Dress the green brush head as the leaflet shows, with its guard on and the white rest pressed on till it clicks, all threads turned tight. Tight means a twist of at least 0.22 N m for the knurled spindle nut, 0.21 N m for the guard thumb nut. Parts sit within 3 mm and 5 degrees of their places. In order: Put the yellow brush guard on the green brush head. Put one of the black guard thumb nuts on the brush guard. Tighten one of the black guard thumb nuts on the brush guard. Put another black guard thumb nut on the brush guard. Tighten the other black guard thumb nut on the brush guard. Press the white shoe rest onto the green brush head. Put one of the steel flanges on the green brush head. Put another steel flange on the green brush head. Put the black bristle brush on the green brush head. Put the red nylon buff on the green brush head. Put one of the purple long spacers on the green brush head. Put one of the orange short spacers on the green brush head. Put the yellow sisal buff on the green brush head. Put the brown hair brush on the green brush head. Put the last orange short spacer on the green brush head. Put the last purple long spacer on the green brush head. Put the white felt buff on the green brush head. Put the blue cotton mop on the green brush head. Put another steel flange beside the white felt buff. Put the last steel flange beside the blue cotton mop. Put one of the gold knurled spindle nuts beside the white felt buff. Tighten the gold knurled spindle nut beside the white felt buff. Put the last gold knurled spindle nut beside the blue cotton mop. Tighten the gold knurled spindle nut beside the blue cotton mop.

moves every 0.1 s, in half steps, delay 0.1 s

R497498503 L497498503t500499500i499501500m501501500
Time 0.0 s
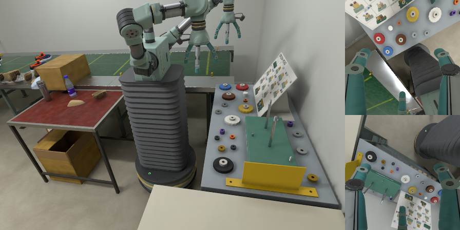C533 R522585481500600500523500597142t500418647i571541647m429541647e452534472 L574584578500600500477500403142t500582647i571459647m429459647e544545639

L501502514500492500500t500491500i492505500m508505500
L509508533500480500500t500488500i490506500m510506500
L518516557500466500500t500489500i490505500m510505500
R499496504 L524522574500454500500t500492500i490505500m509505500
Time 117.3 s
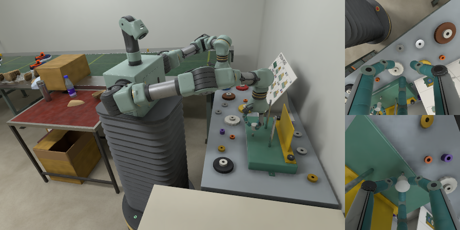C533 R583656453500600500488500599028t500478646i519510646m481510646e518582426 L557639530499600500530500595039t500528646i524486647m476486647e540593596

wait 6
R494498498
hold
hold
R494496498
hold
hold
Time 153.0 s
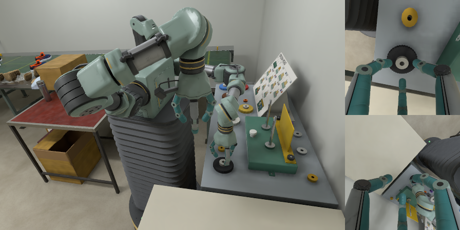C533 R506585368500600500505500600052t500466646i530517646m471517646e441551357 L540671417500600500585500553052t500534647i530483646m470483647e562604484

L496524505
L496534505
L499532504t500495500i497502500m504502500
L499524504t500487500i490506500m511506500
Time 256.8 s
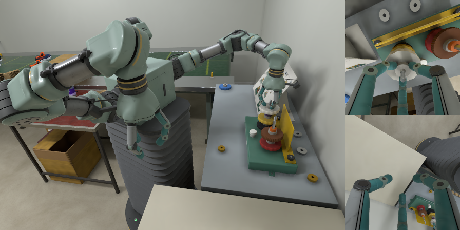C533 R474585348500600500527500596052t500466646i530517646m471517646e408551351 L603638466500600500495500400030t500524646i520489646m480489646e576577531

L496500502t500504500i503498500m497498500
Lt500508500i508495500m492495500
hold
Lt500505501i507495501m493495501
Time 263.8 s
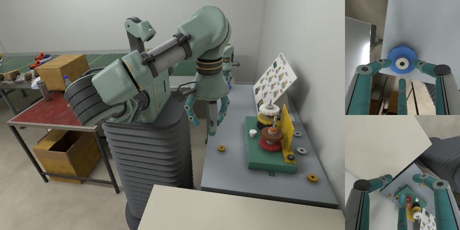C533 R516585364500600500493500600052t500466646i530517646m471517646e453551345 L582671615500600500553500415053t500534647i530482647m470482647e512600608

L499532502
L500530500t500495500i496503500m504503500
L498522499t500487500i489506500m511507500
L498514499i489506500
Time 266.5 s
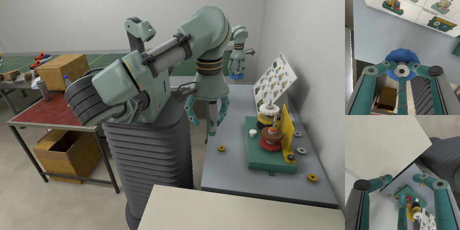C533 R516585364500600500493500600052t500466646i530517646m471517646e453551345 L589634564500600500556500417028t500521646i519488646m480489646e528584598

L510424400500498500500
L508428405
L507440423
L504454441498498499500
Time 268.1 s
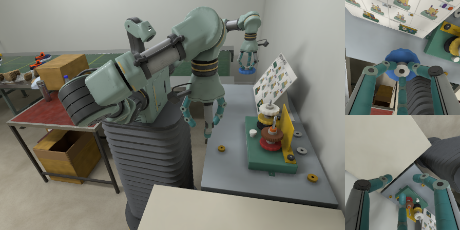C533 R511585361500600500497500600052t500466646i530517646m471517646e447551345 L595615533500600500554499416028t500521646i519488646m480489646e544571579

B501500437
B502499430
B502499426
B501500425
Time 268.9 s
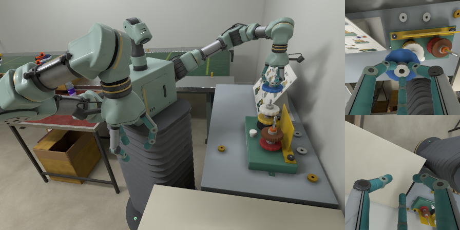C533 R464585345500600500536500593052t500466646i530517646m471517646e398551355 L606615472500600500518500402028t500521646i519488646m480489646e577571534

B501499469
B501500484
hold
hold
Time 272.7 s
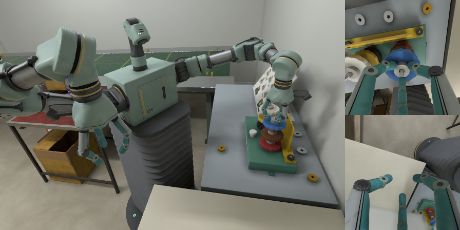C533 R451585344500600500545500589052t500466646i530517646m471517646e387551360 L595636431500600500513500401028t500521646i519488646m480488646e587580501

L497514503t500502500i502499500m498499500
Lt500503500i503499500m498498500
Lt500504500i503498500m497498500
Lt500510500i508495500m491495500
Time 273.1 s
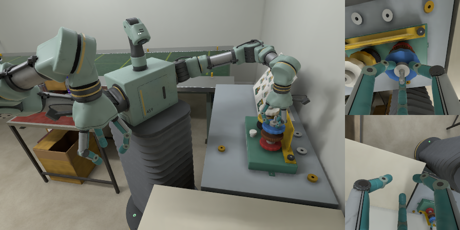C533 R451585345500600500545500589052t500466646i530517646m471517646e387551360 L595639431500600500513500401034t500524646i522487646m478487646e587583502

Li507496500m492496500
Lt500506500
Li503499500
Lt500501500m498499500
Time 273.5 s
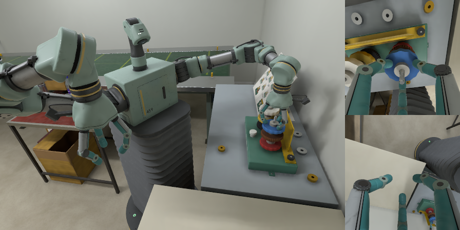C533 R451585344500600500545500589052t500466646i530517646m471517646e387551360 L595639431500600500513500401052t500534646i529483646m470483646e587583502

L500498503
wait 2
L499476502500496500500
L499448502500490500500m501500500
L499414502498472499500
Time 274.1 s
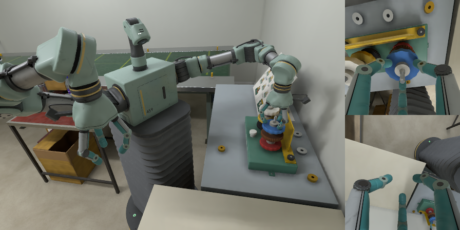C533 R451585344500600500545500589052t500466646i530517646m471517646e387551360 L595637431500600500514500401053t500534646i530483646m469482646e587583501

L503396505498454499500
L523402519500438500500
L547426534500432500500
L576466552500430500500
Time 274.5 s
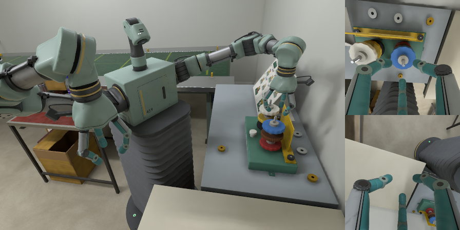C533 R451585344500600500545500589052t500466646i530517646m471517646e387551360 L597621433500600500541500409053t500534646i530483646m470483646e585574501

L596502563500432500500
L606528569500434500500
L606540569500436500500
L599554566500436500500
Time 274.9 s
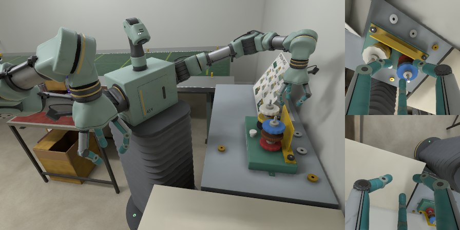C533 R451585345500600500545500589052t500466646i530517646m471517646e387551360 L614621443500600500575500434053t500534646i530483646m470483646e585575506

L590568561501436498500
L576586552501438498500
L565598543501440498500
L553610536498444499500
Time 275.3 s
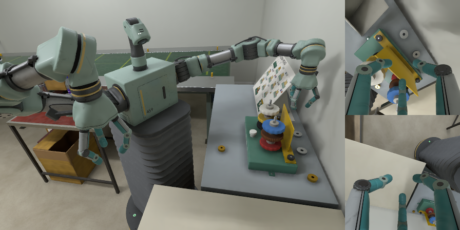C533 R451585345500600500545500589052t500466646i530517646m471517646e387551360 L630634453500600500594500467053t500534646i530483646m470483646e587582510

L544618528498448499500
L538622526498450499500
L535620524501452498500
L531610523501454498500
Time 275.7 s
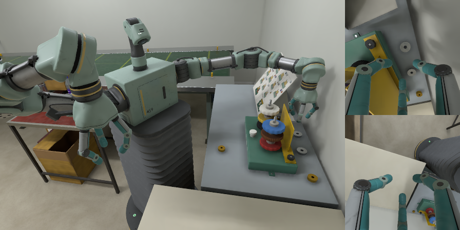C533 R452585345500600500545500589052t500466646i530517646m471517646e387551360 L638656459500600500600500499053t500534646i530483646m470483646e589594510

L524596518500460500500
L517570514498470499500
L512546510498480499500
L506524508
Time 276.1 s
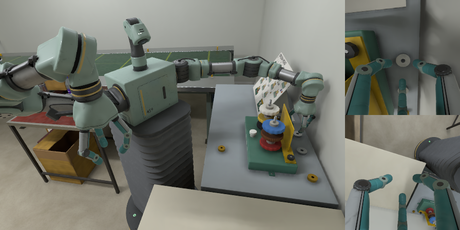C533 R452585345500600500545500589052t500466646i530517646m471517646e387551360 L643672462499600500598501522053t500534646i530483646m470483646e589604507

L502512504500494497500
L499504502
hold
L499498502500500500500
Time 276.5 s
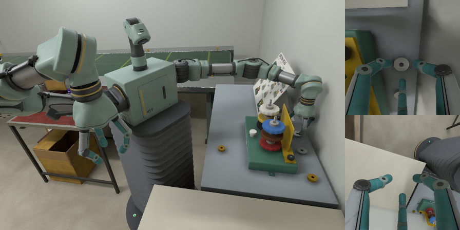C533 R451585345500600500545500589052t500466646i530517646m471517646e387551360 L644675462501600500597500526053t500534646i530483646m470483646e589606507

hold
hold
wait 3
L494496501
hold
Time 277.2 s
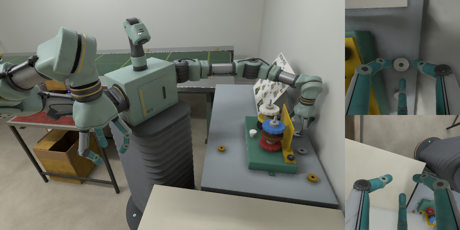C533 R451585345500600500545500589052t500466646i530517646m471517646e387551360 L644675462500600500597500526053t500534646i530483646m470483646e589607507

hold
hold
L496504499
L493514496
L493528496
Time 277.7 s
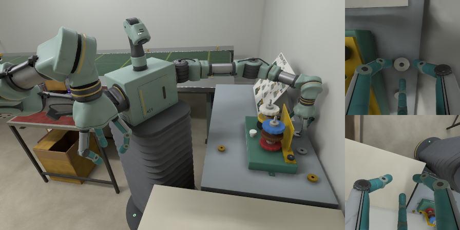C533 R451585345500600500545500589052t500466646i530517646m471517646e387551360 L643676462500600500597500526053t500534646i530483646m470483646e589607507

L494534498
L497530500
L499520502
L499508502
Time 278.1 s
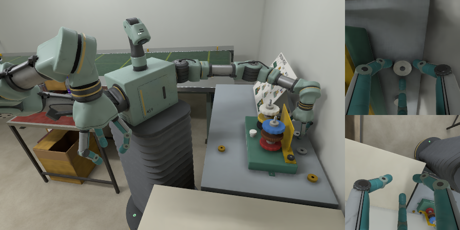C533 R452585345500600500545500589052t500466646i530517646m471517646e387551360 L643682461500600500597500526053t500534646i530483646m470483646e589610506

L496502502
hold
Lt500497500i497502500m503502500
Lt500493500i494503500m506504500
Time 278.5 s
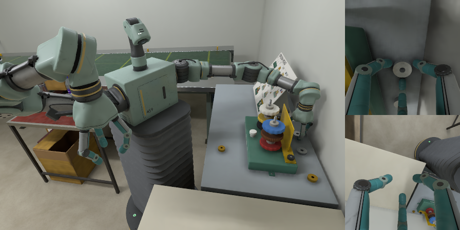C533 R451585345500600500545500589052t500466646i530517646m471517646e387551360 L643682462500600500597500526052t500534646i530483646m470483646e589610506

Lt500497499i496502499m504503499
Lt500494498i491505497m508505497
Lt500492497i489506496m511506496
Lt500492498
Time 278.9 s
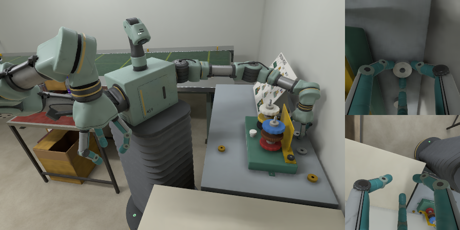C533 R451585345500600500545500589052t500466646i530517646m471517646e387551360 L643683462500600500597500526038t500528645i523487645m477487645e589610506

hold
Lm506503498
hold
Li493505498
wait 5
L497474500
L496448502
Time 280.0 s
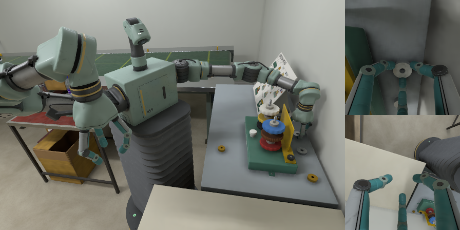C533 R451585345500600500545500589052t500466646i530517646m471517646e387551360 L643682462500600500597500526036t500527645i522487645m478488645e589610506

L492414504
L486392504500498500500
L482376503
L480370502
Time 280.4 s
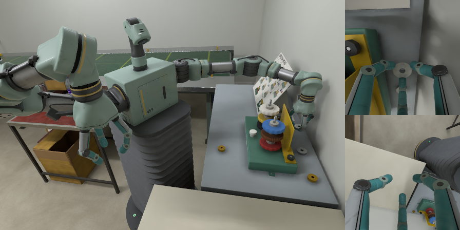C533 R452585345500600500545500589052t500466646i530517646m471517646e387551360 L642668462500600500596500526036t500527645i522487646m478488645e589604509

L477368502
L473370504500498500500
L459374505
L447380508502498501500
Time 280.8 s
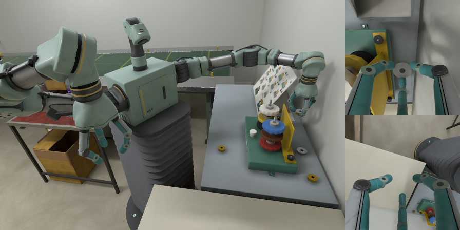C533 R452585345500600500545500589052t500466646i530517646m471517646e387551360 L638645462501600500596499527036t500527645i522487646m478488645e588592513

L427392510500498503500
L413402511
L399416512500498500500
L393428513
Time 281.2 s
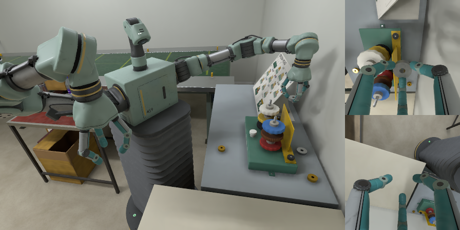C533 R451585345500600500545500589052t500466646i530517646m471517646e387551360 L625627464500600500596500528036t500527645i522487646m478488645e586583520

L396454513502498501500
L405480512
L428502508
L454514506
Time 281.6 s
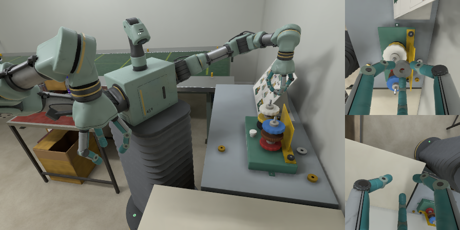C533 R451585345500600500545500589052t500466646i530517646m471517646e387551360 L608620465501600500596499529036t500527645i522487646m478487645e584580528

L475514502
L485510503i493506497m506504498
hold
hold
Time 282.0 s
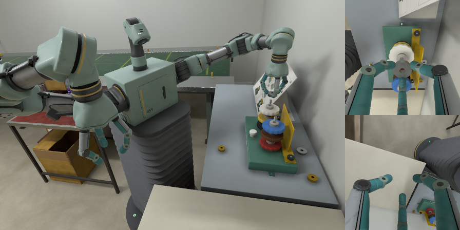C533 R452585345500600500545500589052t500466646i530517646m471517646e387551360 L603622466500600500596500529036t500527645i523487646m478488645e583582531

hold
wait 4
L496500499
L494504498498500499500
L494516498
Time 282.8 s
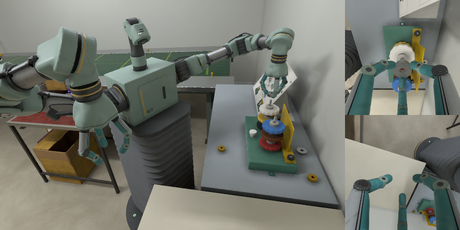C533 R451585345500600500545500589052t500466646i530517646m471517646e387551360 L603623466500600500596500529036t500527645i523487646m478488645e583583531

L496528499
L497534500
L497534500
L499536502
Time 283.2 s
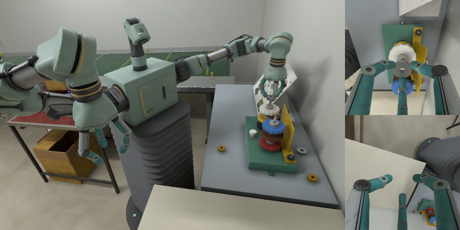C533 R451585345500600500545500589052t500466646i530517646m471517646e387551360 L603627465500600500596500529036t500527645i523487646m478488645e584585531

L499540502t500496499i494504498m504503499
L497534503t500498499i498501499m502501499
L497520500t500501500i501500500m499500500
L497508500t500502500i502499500m498499500
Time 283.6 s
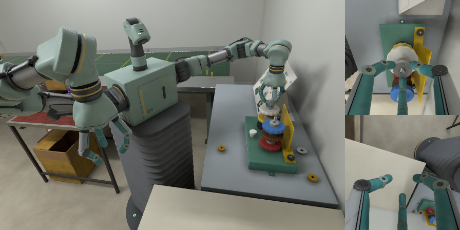C533 R451585345500600500545500589052t500466646i530517646m471517646e387551360 L603634465500600500596500529036t500528646i523487646m478488645e584589532

Lt500503500i503499500m497498500
Lt500504500i504498500m497498500
Lt500507501i507496501m493495501
Li506496501m493496501
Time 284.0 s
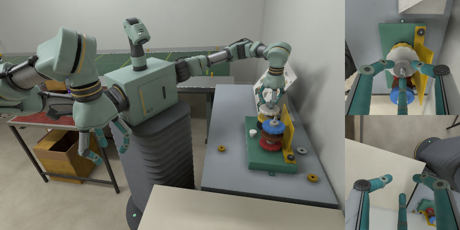C533 R451585345500600500545500589052t500466646i530517646m471517646e387551360 L603636465500600500596500529043t500531646i526486646m475486645e584589532

Lt500504501i505497501m494496501
Lt500502500i503498500
hold
L499498502t500501500
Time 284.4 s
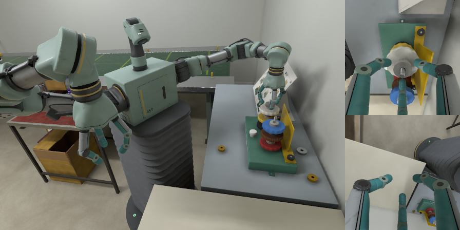C533 R451585345500600500545500589052t500466646i530517646m471517646e387551360 L603636465500600500596500529058t500537647i532482647m468481646e584589532

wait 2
L499474502
L499450502500502500500
L506422492500508500500
L517416480500514500500
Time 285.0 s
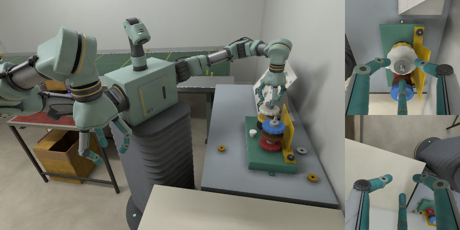C533 R452585345500600500545500589052t500466646i530517646m471517646e387551360 L603631465500600500596500529059t500538647i533481646m468481646e584588532

L539444452500516500500
L560484428500516500500
L574518413500516500500
L579532407501516498500
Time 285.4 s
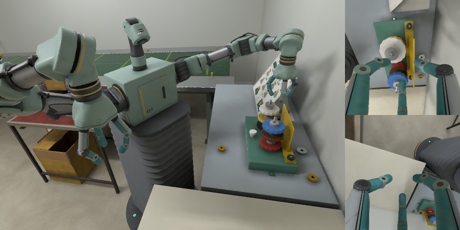C533 R451585345500600500545500589052t500466646i530517646m471517646e387551360 L611623456500600500598501519059t500538647i533481646m468481646e585581522

L578542412500516497500
L573552415500516497500
L565570424498518499500
L556586435498518499500
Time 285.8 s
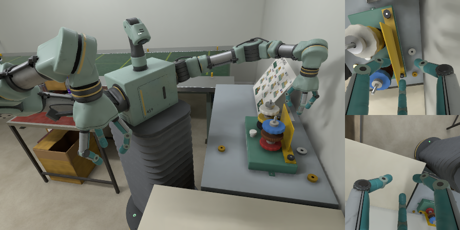C533 R452585344500600500545500589052t500466646i530517646m471517646e387551360 L625631440499600500600501509059t500538647i533481646m468481646e587582502

L544604450500516497500
L531616466500516497500
L517624483500514497500
L507624495498512499500
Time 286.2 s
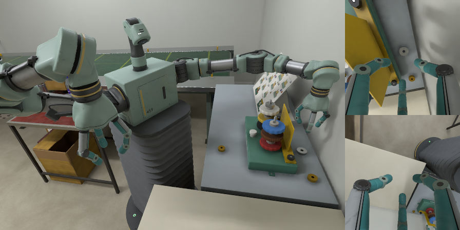C533 R451585344500600500545500589052t500466646i530517646m471517646e387551360 L632650432499600501600501499059t500538647i533481646m468481646e587591486

L502614501498510499500
L497598503498510499500
L497570500
L497546500498504499500
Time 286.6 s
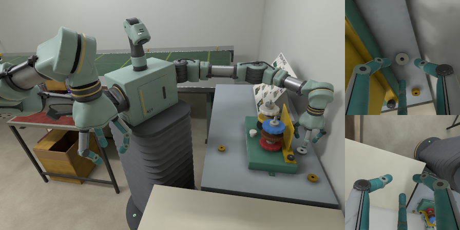C533 R451585345500600500545500589052t500466646i530517646m471517646e387551360 L633669431500600500600500492059t500538647i533481646m468481646e587603484

L499524502498502499500
L497514503
hold
hold
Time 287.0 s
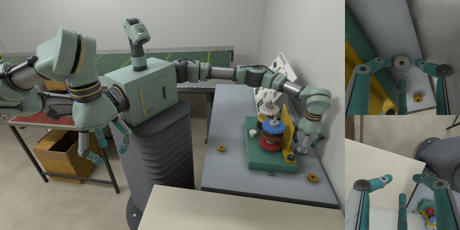C533 R451585344500600500545500589052t500466646i530517646m471517646e387551360 L633675431500600500600500491059t500538647i533481646m468481646e587607484

hold
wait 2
L497512503
L499526504
L499534504
